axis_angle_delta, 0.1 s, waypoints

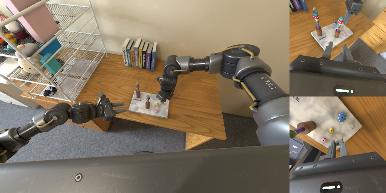R 492 -149 827, 0 0 -100, 62 -79 0, 13. L 420 99 906, 36 -77 -53, -90 -43 0, 32. Camera 120 -4 1469, 54 -3 -84, -6 -100 0

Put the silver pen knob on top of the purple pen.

right position: -0.5 2.2 3.3; rotation: 0.00 0.01 1.00 25.3; gripper: 0.8
left position: 0.0 0.0 0.0
